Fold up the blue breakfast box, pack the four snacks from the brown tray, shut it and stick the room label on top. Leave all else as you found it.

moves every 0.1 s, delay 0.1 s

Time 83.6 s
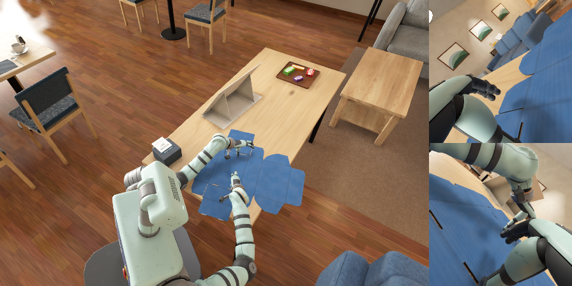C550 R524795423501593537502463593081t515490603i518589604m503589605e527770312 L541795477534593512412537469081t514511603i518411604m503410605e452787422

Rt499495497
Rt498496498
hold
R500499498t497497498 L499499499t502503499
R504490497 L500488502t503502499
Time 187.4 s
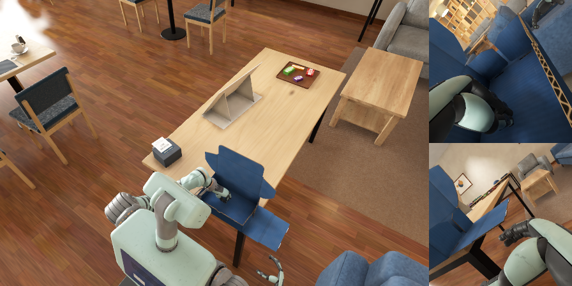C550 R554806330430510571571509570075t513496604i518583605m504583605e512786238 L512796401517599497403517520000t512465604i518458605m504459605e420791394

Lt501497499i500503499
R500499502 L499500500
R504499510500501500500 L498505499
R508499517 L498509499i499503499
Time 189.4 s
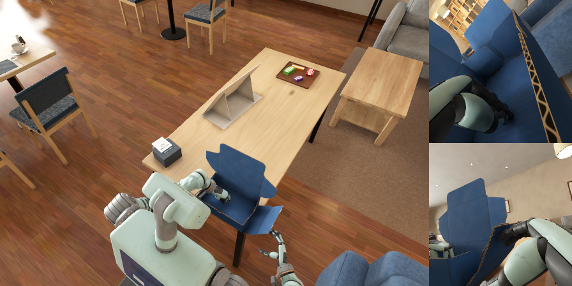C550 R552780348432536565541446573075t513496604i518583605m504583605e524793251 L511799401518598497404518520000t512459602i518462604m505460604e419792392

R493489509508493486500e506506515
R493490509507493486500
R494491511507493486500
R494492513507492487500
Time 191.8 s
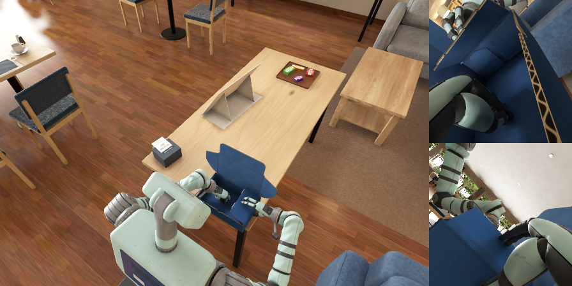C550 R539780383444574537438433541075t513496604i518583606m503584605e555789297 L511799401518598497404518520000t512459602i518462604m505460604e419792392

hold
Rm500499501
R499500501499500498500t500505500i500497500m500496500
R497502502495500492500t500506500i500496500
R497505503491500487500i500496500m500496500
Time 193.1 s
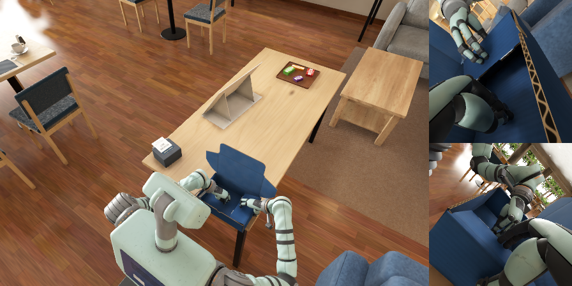C550 R538787383490599506417489555053t513510604i518574605m503577605e568776304 L511799401518598497404518520000t512459602i518462604m505460604e419792392

R501506499495500492500t500506500i500495500m500496500
R502504499t500505500m500496500
R503504499t500505499i500495500m500496500
R503504498i500495500m500496500e496505497
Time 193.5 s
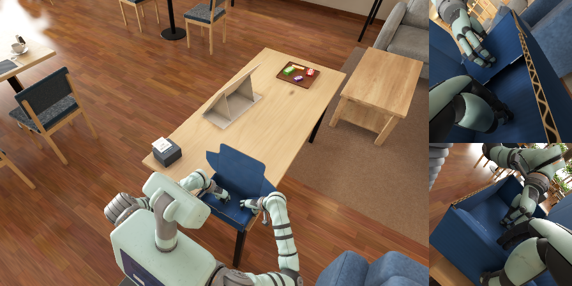C550 R539789383497600502417497555045t513515604i518572605m503574605e569775305 L511799401518598497404518520000t512459602i518462604m505460604e419792392

R502504498t500504499i500494500m500496499
R502504499t500503500i500494500m500496500
R502506499t500503500
R502507498t500503500i500495500m500497500
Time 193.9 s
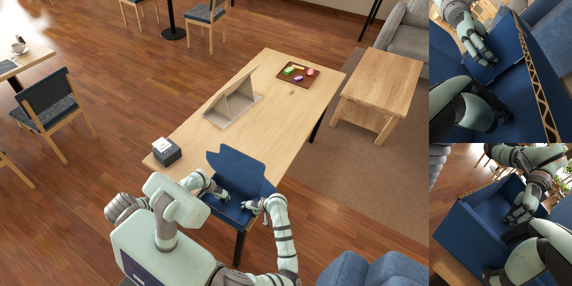C550 R540792382497600502417497555037t513519604i518568605m504570605e568776304 L511799401518598497404518520000t512459602i518462604m505460604e419792392

R502507498t500503500i500495500m500497500
R502507499t500503500m500497500
R501507500t500503500i500496500m500497500
Rt500504500i500495500m500497500 Lt504481490i498513493m499507497
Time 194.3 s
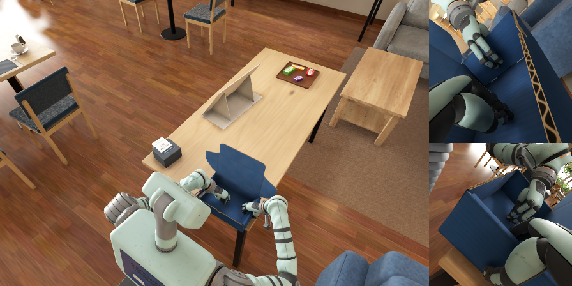C550 R541795381497600502417496555029t513523604i518564605m504566605e567778303 L511799401518598497404518520000t512459602i518462604m505460604e419792392

Rt500505499i500494499m500497499 Lt502489494i499508496m498503499
Rt500506498i500493499m500496499 Lt503483490i499512493m498506497
Rt500507498i500493499m500496499 L500499501500500500500t504479488i499514492m499507497
Rt501507498i500492499m500496500 L500499502
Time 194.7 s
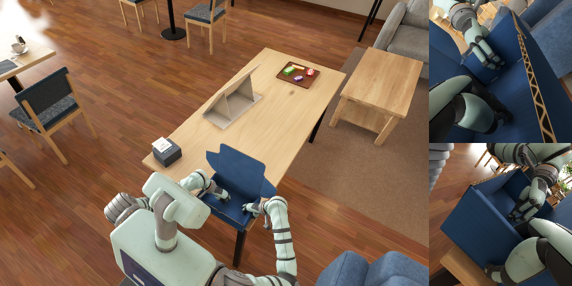C550 R541796381497600502417497555024t513526603i518562605m504563604e567778303 L511799400518598497404518520000t510460601i516463603m502461603e419792392

Rt501508498i500491499 Lt506479489i499514492m502507496
Rt501510497m500496499
Rt501512497i499490498m500496499
R499500499t501513496m500495499 L499501499t504485491i499511494m501506497
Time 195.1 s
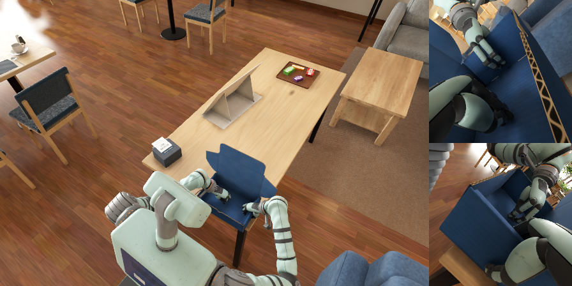C550 R541795382497600502417497555023t513525603i518561605m504562605e567778303 L511799401518598497404518520000t511458602i518463603m503460604e419792392

R499502498 L499505498500500501500t502492495i500506498m500503499
R499503498 L499507498t501500499i501500500m499500501
Lt500505501i501497502m499498502
L499507499i500495502
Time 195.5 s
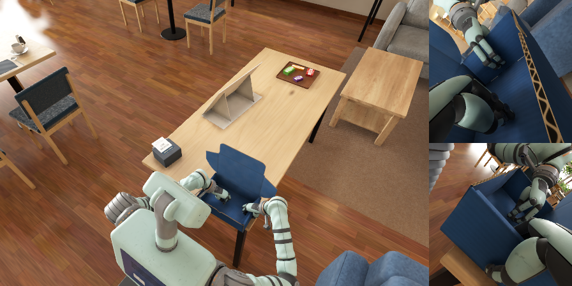C550 R541796381497600502417496555023t512526603i517561605m503561605e567778302 L511799401518598497404518520000t511460601i519464603m503460603e419792392

Lt500498499i499500500m500500501
Lt502491496i499505498m501502500
Rt503519493i500485496m500493498 Lt502490496i499506497m501503499
R501500499t504521492i500484496
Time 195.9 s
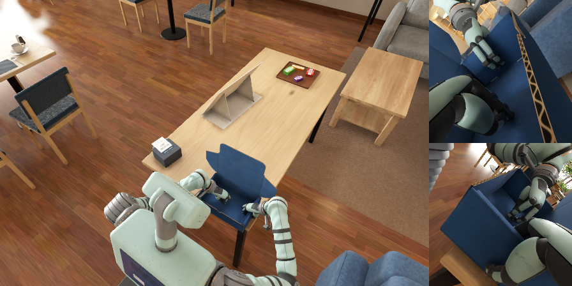C550 R541796381497600502417496556023t512526603i517561605m503561605e567778302 L511799401518598497404518520000t511459601i519463604m503461603e419792392

R501498498t504522491i500483495m500492498 Li498504498
R502497498t504522491 Lt502492497
R502497498t504522491i500482495m501491498 Lt501494498i498502499m500502500
R501497498t503522491i500481495 Lt500502501i498497501m500499501
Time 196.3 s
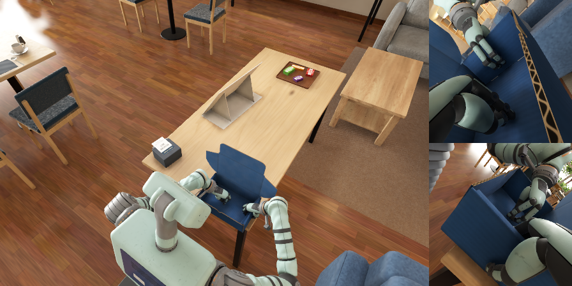C550 R541795381497600502417497555019t513529603i517560605m503561605e567778302 L511799401518598497404518520000t512459601i520464603m503461603e419792392

Rt503522490i499481494m501490497 Lt500504501i499496502m500498502
Rt503523490i499482494 L499508500500500501500t500504501i500497501
Lt500501500i500499500m500499501
Rt504523489i500485495m500494498 Lt501495498i499503499m500501500
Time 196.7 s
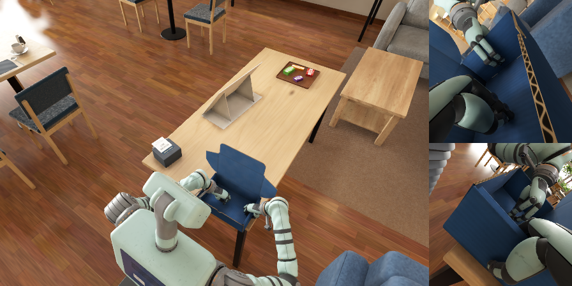C550 R542796381498600502417497555008t513532602i517552604m504554603e567778302 L511799400518598497404518520000t511460602i519463604m503461603e418792392

Rt504522489m500496500 Lt502490496i499506497m500503499
R497496501
Rt503523489i499488496m500496499 Lm501502500
Ri499487495m500495498 Lt503492497i497503499
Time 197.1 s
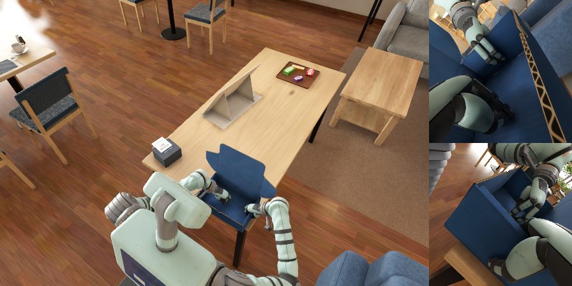C550 R542795380497600502417497555004t513534603i517550604m504551603e567778302 L512799400518598497404518520000t512458601i520465603m503461603e419792392

R498499501t502518492i500490497m500496499
R498504501t502515494i500492498m500497499 Lt502492497m500503499
R498508501t502513495i500494498m500499499 Li498505497
R499510501t502511496i500496499m500499500 Li499506497
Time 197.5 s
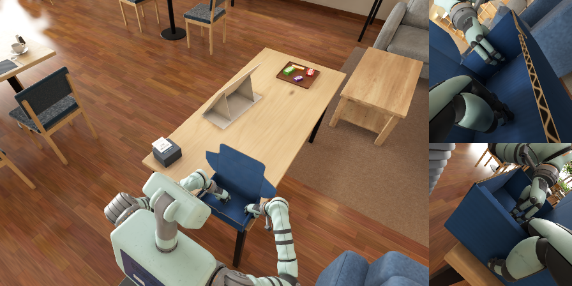C550 R542796380497600502417496555004t513533603i517550604m504551603e567778301 L511799400518598497404518520000t511458602i517463604m503460603e419792392

R499513501t501510496i500497499 Lt502498499i500501499m501501500
R499513501t501509497i500495499m500500501 Lt501504501i501498501m500499502
R499512500t501509497 Li501497502m500498502
R499513500t501508497i500496499 Lt500504501
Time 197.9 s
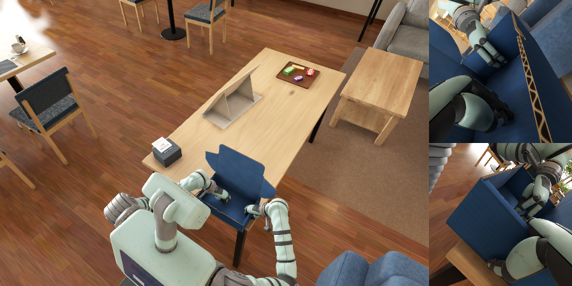C550 R542798380497600502417497556006t513532603i518549604m504551604e566779301 L511799400518598497404518520000t511459602i518463604m503460603e419792392

R499513500 Lt500504500
Rt501509497i500497499 Lt500499499i501500500m500500501
R500512500t501509498 Lt501493497i499504498m500502500
Lt502491497i499505498m500503500
Ri499498499
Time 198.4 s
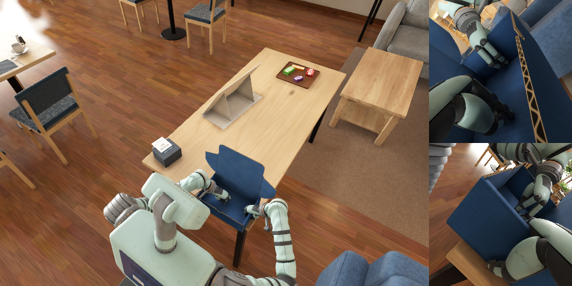C550 R542798381497600502417497556006t513531604i518549604m504551604e566779301 L511799400518598497404518520000t512459601i519465603m503461603e419792392

hold
Li498503499m501502500
R500511500t500505499i500499500 Lt503492497i497503499
R500507500t500501500i501500500 Lt502494497i498501499
R500503500t500499500i501501500m500501500 Lt500503501i499498501m500499502
R500498500t500499500i500502500m500502500 Lt500504501i501497501
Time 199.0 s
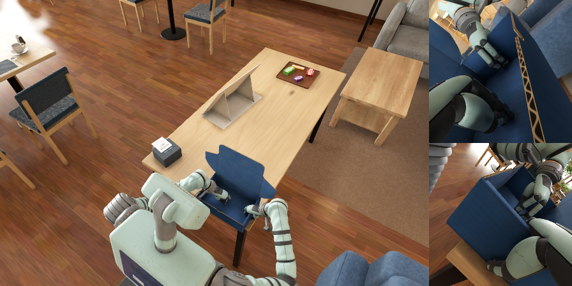C550 R542798381497600502417497555008t513530604i518550604m504551604e566779301 L511799400518598497404518520000t512459601i518463604m503460603e419792392

R500489500t500498500i500502500m500503500e502497502 Lt499504501
R500476500t500497500i500503500m500504500e507491505 Lm499498502
R500465500501500502500t500490500i500508501m500509501 Lt500498499i501500500m500500501
R501458500503502505500t500489500i500509501 Lt501493496i500504498m500502500
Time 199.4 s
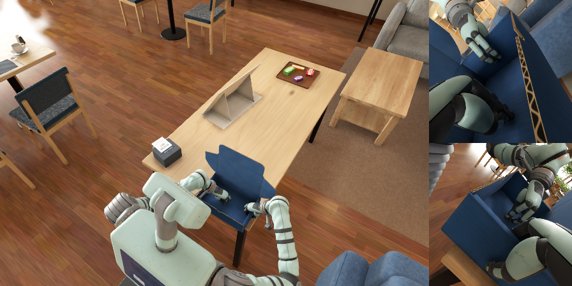C550 R542789380496600503417496556017t513526604i518555604m504556604e570775303 L511799400518598497404518520000t511460601i519463604m503461603e419792392

R503456498505504508500t500494500i500505501m500503501 Lt502491496i499505498
R506461495507505511500t500492500i500507500m499505500e506494492
R509467494507507513500t500491500i500508500m499507500e501502487 Li498503499
R511472492507508514500 Lt502492497
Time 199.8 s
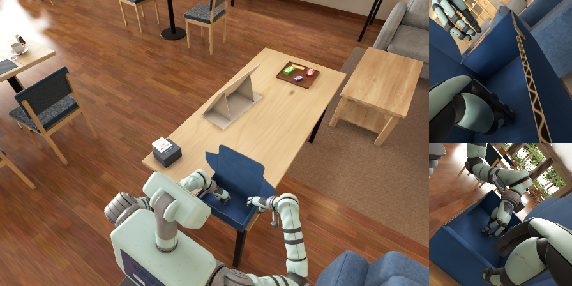C550 R544771379482597513424478561036t512516604i518564605m503564605e574771299 L512799400518598497404518520000t512459601i520465603m503462603e419792392

R513475491508509514500i500503500
R514476491508509515500 Li497504498m501502500
R514476492507509515500
R513477492507509514500 Lt501498500i499500500m500500501
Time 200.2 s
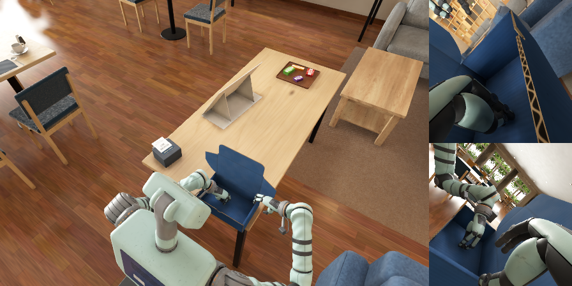C550 R550760375464589528440455566044t512511604i518567605m503568605e573773291 L511799400518598497404518520000t511459601i518464603m503461603e419792392

R512477495508509514500e490512492 Lt501502501i500499501m500499502
R510476501508510515500e489512500 Lt502496499i499503499m500501501
R508476511506510515500e491509508 Lt503491496i498506497m501503499
R505475522506509515500e492507519
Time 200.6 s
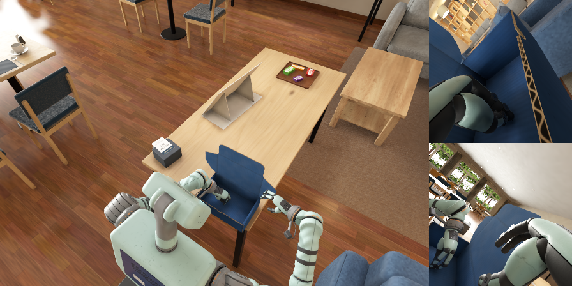C550 R554747377450574546465435567044t512511604i518567605m503568605e569777290 L511799400518598497404518520000t510459602i516463604m504461603e419792392

R503474529506509515500e492506525
R502475531505510515500e490506527
R501475532505510515500
R501474532506510515500
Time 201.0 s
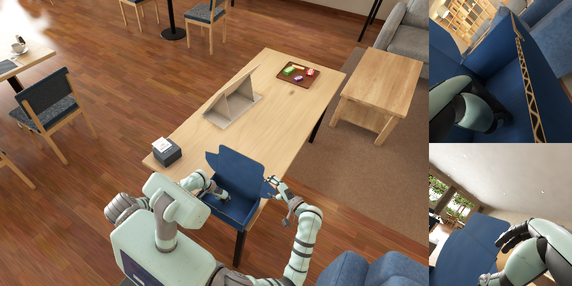C550 R555737389443559557487425565044t512511604i518567605m503568605e566779302 L511799400518598496404518520000t510460602i516463604m504460603e419792392

R501479526505509512500
R500490513503505506500
hold
hold
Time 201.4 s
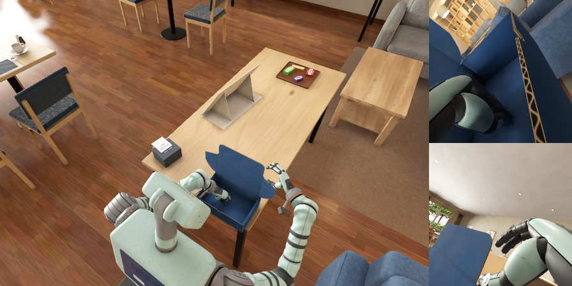C550 R556731396441550564501421562044t512511604i518567605m503568605e563780308 L511799400518598496404518520000t510460602i516463604m504460603e419792392

hold
hold
R499500502
R499501502
hold
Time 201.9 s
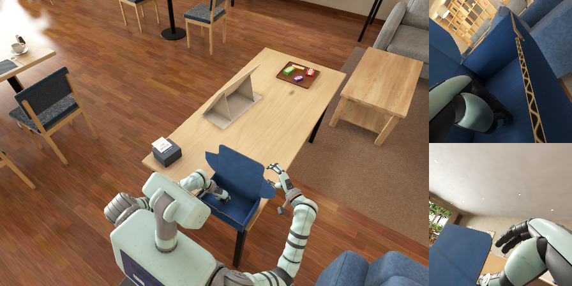C550 R555732396442550564501421562044t512511604i518567605m503568605e563780308 L511799400518598496404518520000t510460602i516463604m504460603e419792392

hold
R494503506
R487506511
R484507513
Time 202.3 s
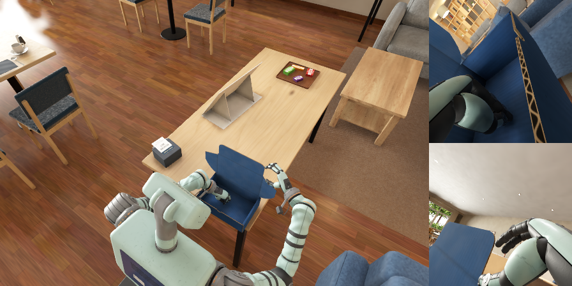C550 R553733399442550564501421562044t512511604i518567605m503568605e561781309 L511799400518598496404518520000t510460602i516463604m504460603e419792392

R485507512499500500500
R485507512
R486507511501500499500
R490505506505497495500e490504508
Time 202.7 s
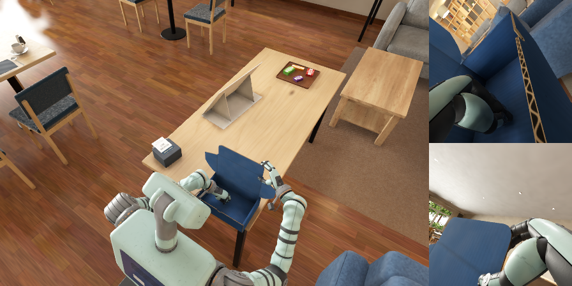C550 R546737404442550564499420561044t513511604i518567605m503568605e557783312 L511799400518598496404518520000t510460602i516463604m504460603e419792392

R495503501508493491500e494501507
R497503500510491488500
R496503500511491488500
R496503500511491488500
